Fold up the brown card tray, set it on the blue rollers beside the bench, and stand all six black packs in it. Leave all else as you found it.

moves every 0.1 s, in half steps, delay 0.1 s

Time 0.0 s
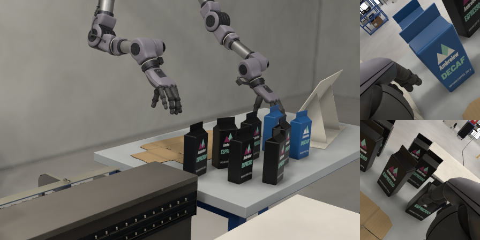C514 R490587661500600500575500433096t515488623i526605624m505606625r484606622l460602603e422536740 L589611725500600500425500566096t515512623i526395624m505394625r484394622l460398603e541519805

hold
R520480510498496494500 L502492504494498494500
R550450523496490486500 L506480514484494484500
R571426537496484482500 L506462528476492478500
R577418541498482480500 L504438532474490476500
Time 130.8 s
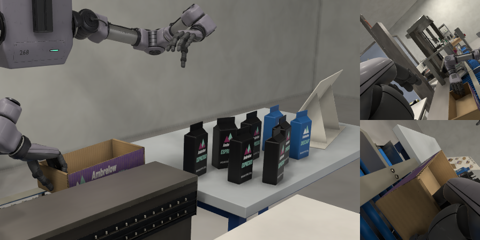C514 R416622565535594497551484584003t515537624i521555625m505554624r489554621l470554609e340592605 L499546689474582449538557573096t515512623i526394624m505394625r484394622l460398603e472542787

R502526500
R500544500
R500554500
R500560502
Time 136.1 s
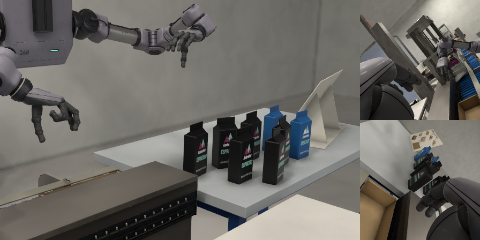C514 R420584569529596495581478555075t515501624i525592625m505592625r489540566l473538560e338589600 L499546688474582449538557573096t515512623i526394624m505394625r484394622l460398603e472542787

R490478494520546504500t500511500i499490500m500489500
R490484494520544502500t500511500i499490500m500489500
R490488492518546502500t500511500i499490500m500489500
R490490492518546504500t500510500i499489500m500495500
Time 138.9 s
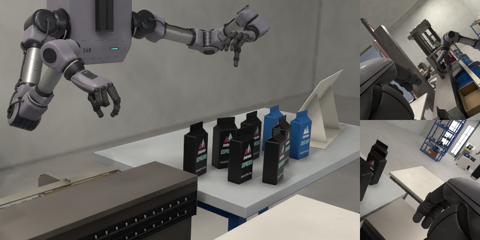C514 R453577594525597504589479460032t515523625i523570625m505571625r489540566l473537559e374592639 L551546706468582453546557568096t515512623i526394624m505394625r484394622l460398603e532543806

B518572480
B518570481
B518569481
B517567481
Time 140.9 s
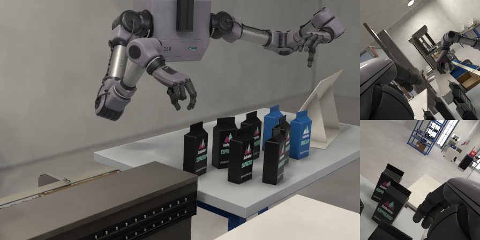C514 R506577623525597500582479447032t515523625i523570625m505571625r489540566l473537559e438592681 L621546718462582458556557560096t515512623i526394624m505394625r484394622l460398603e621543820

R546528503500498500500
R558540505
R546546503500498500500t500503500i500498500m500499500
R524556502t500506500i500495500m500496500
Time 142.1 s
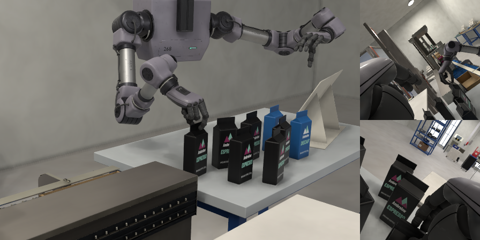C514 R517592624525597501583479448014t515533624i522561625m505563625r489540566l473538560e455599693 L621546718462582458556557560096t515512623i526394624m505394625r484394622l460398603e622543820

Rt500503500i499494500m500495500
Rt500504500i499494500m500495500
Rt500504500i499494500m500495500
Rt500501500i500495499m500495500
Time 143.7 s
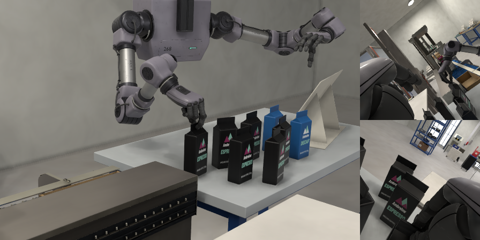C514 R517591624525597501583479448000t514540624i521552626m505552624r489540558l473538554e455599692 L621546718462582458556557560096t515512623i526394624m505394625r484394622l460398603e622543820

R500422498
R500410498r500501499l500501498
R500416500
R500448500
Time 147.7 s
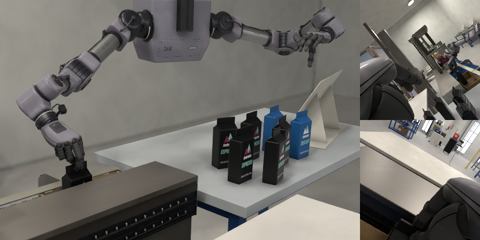C514 R432611571525597500574481435000t514540624i521552626m505552624r488543556l472540551e412562664 L621546718462582458556557560096t515512623i526394624m505394625r484394622l460398603e622542820

hold
R500502500t505527487i499482492m500489494
Rt502510497i499494498m500496498
Rt500499500i500500499m500500499
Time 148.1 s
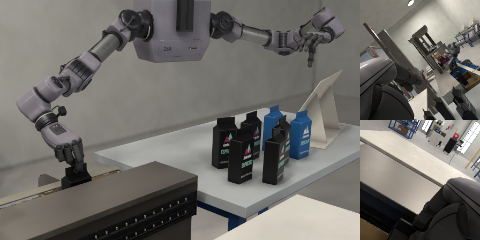C514 R432612570524597499574481435000t515540624i521552626m505552624r488543556l472540551e412562664 L621546718462582458556557560096t515512623i526394624m505394625r484394622l460398603e622542820

Ri500501500m500501500
hold
Rt500500499i500501500m500501500
Rt500497499i500502499m500502499
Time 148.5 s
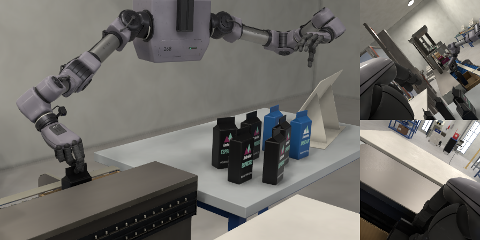C514 R432612571524597500574481435001t515538624i521555626m505554625r488543556l472540551e412562664 L621546718462582458556557560096t515512623i526394624m505394625r484394622l460398603e622543820

Rt500493500i501508499m500507500r500499503l500499502
Rt500491501i501511499m500509501r500498506l500499504
Rt500495501i501507500r500497507l500499504
Ri500502500m500502500r500499505l500499505
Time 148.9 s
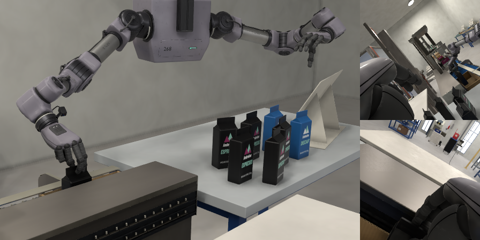C514 R432612571524597500574481435017t515531624i522563625m505562625r488541560l473539554e412562664 L621546718462582458556557560096t515512623i526394624m505394625r484394622l460398603e622543820

Rr500500504l500499504
Rl500499503
Rr500500502l500499502
hold
hold
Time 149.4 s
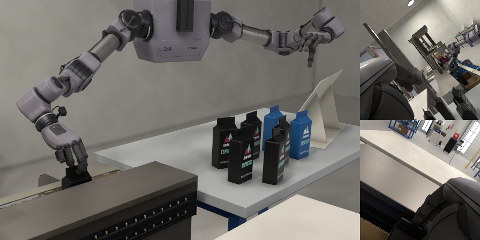C514 R432612571524597500574481435018t515530624i522564625m505563625r489540566l473538559e412562664 L621546718462582458556557560096t515512623i526394624m505394625r484394622l460398603e622542820

R500470500t500496500i500504500m500504500
R500438500t500493500i501507500m500507500
R498408498
R504396500
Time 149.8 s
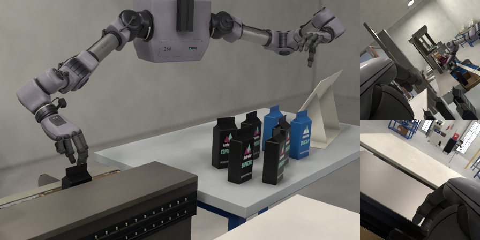C514 R432606571524597499574481435025t515527624i522567625m505567625r489540566l473537559e410561665 L621546718462582458556557560096t515512623i526394624m505394625r484394622l460398603e622542820

R524394510
R550408521500498498500
R580442533
R601474541
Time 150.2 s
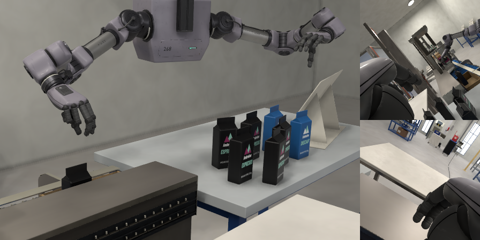C514 R437585572524597499574481435032t514523624i523571625m505570625r489540566l473537559e403557666 L621546718462582458556557560096t515512623i526394624m505394625r484394622l460398603e622543820

R611490546500498500500
R611494544
R611496542500498498500
R611496544500498498500
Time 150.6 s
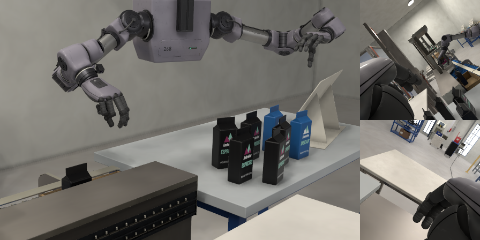C514 R462581582524597499575481436032t514523624i523571625m505570625r489540566l473537559e404563670 L621546718462582458556557560096t515512623i526394624m505394625r484394622l460398603e622543820

R611494544
R609494542498498500500
R609494542
R611494544500496500500
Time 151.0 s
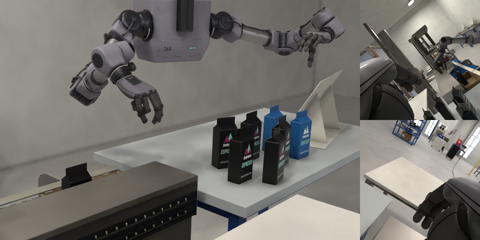C514 R482580590524597499575480437032t514523624i523571625m505570625r489540566l473537559e419575670 L621546718462582458556557560096t515512623i526394624m505394625r484394622l460398603e622543820

R613494544
R613494544500498500500
R609494544
R607496544498498500500
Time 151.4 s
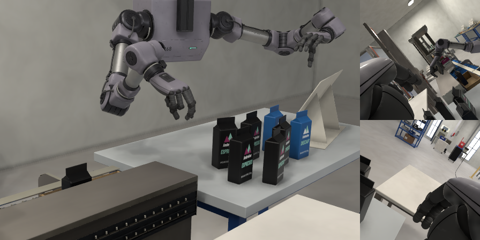C514 R508579601525597499576480438032t514523624i523571625m505570625r489540566l473537559e445585672 L621546718462582458556557560096t515512623i526394624m505394625r484394622l460398603e622543820

R611494544
R611494544
R613494544500498500500
R603496540
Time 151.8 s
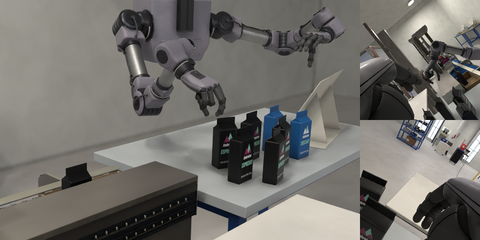C514 R528577609525597498576479439032t514523624i523571625m505570625r489540566l473537559e473588680 L621546718462582458556557560096t515512623i526394624m505394625r484394622l460398603e622543820

R564496525
R524498512
hold
hold
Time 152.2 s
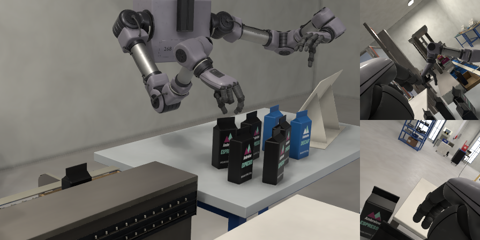C514 R542577615525597498577479439032t514523624i523571625m505570625r489540566l473537559e489585688 L621546718462582458556557560096t515512623i526394624m505394625r484394622l460398603e622543820

hold
hold
R500500498
R500502498
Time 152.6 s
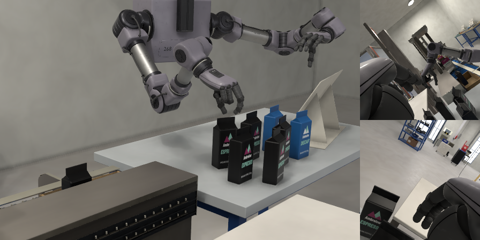C514 R542577615525597498577479439032t514523624i523571625m505570625r489540566l473537559e489585688 L621546718462582458556557560096t515512623i526394624m505394625r484394622l460398603e622542820

hold
hold
hold
R524512498
R548526497500498500500
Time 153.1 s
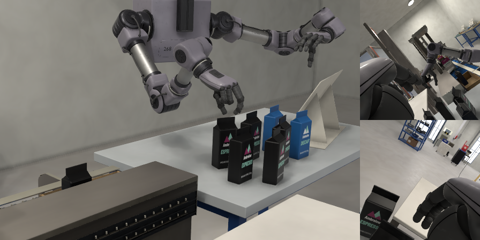C514 R542577614525597498577479439032t514523624i523571625m505570625r489540566l473537559e488585688 L621546718462582458556557560096t515512623i526394624m505394625r484394622l460398603e622542820

R556540499
R544546499t501503500i500499500m500499500
R524556500t501506500i500496500m500496500
R510560500
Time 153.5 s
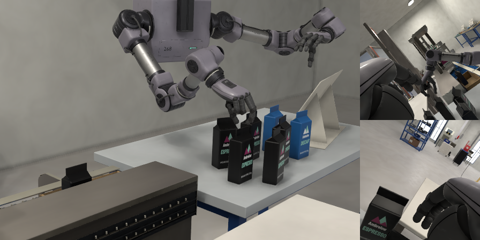C514 R552586614525597499578480440030t515525624i523570625m505569625r489540566l473537559e493584691 L621546718462582458556557560096t515512623i526394624m505394625r484394622l460398603e622543820

R502542500i500496500m500496500
Rt500503499i500499500m500499500
Rt500512497i500495499m500495499r500500498l500500498
Rt499501500i500498500m500498500r500499500l500500501
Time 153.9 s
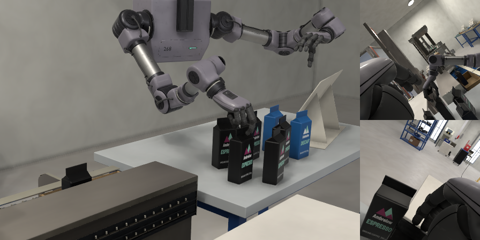C514 R553593614525597499577479440020t516530624i522566625m505565625r489540566l473537559e492586694 L621546718462582458556557560096t515512623i526394624m505394625r484394622l460398603e622543820

Rt500500501i500496500m500496500l500500501
Rt500494502i500497501m500497501r500500501l500500501
Ri500496501m500496501
Ri500495500m500496500
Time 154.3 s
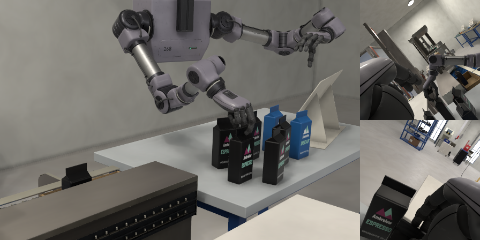C514 R553593614525597499577479440015t515531624i522561626m505561625r489540566l473537560e492586694 L621546718462582458556557560096t515512623i526394624m505394625r484394622l460398603e622543820

Rt500499500i499493500m500495500
Ri499493500m500495500
Ri499494500m500495500
Ri500496499m500495500
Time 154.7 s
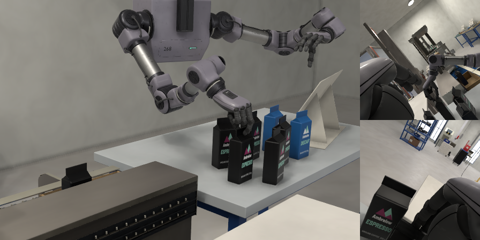C514 R553593614525597499577479440010t515530625i521554626m505555626r489540566l473537560e492586694 L621546718462582458556557560096t515512623i526394624m505394625r484394622l460398603e622542820

Rt501512497i499493497m500496497r500500499l500500499
Rt502525491i499488494m500491494r500500497l500500498
Rt504535484i499483492m500487491l500500497
Rt504534483i499482491m500487492r500500497
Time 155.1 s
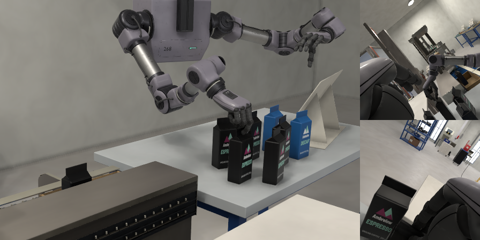C514 R553593614525597499577479440000t515536623i521550624m505550623r489540564l473537558e492586694 L621546718462582458556557560096t515512623i526394624m505394625r484394622l460398603e622543820

Ri498480490m500486492r500500497l500500498
Rl500500498
Rt505532484i498479489m500485491r500500497l500500498
R500496500l500500498
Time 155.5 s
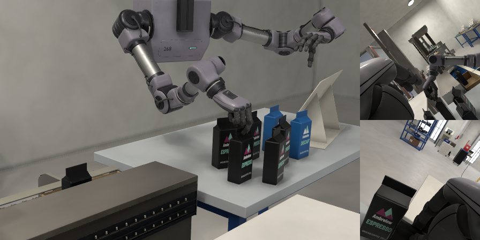C514 R553593614525597499577479440000t515537623i521550625m505550623r489540561l473537555e492587694 L621546718462582458556557560096t515512623i526394624m505394625r484394622l460398603e622542820

R500488500r500501497l500501498
R500472500
R500446498
R500420498r500501498l500501498
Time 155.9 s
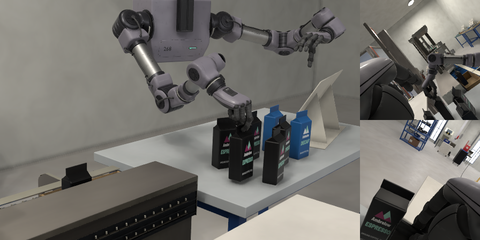C514 R553589614525597499577479440000t515537623i521550625m505549623r488541558l473538553e493586693 L621546718462582458556557560096t515512623i526394624m505394625r484394622l460398603e622543820

R500410498
R500416500
R500448500
hold
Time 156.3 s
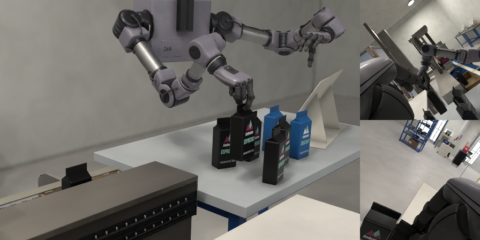C514 R553572614525597498577479440000t515537623i521550625m505549623r488542556l472539551e497579688 L621546718462582458556557560096t515512623i526394624m505394625r484394622l460398603e622542820

hold
hold
R454496487
R406494475r500501500l500501499
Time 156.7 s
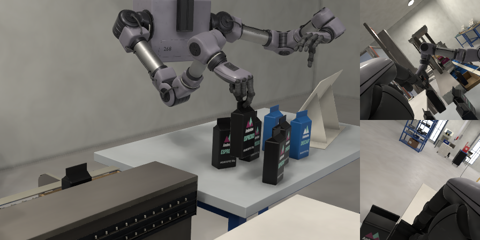C514 R553571614525597499577479440000t515537623i521550625m505549623r488542556l472539551e498578687 L621546718462582458556557560096t515512623i526394624m505394625r484394622l460398603e622542820

R382494470
R384494470
R388496472500502500500
R386494472
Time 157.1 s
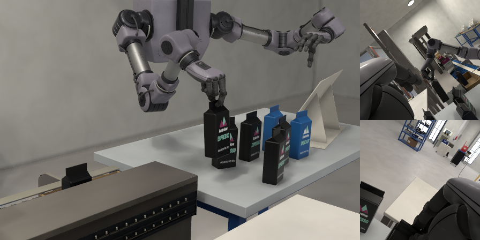C514 R531570609525597498577479440000t515537623i521549625m505549623r488543556l472540550e479583678 L621546718461582458556557560096t515512623i526394624m505394625r484394622l460398603e622542820

R386494472502500502500
R386494470
R384494468
R384494470500502500500
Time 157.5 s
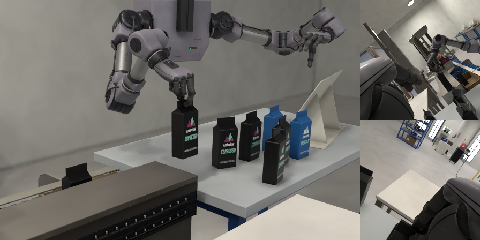C514 R505569602524597499577480439000t515537623i521549625m505549623r488543556l472540550e450583670 L621546718462582458556557560096t515512623i526394624m505394625r484394622l460398603e622542820

R388494472
R386494472
R386494470502500500500
R386494470502502500500
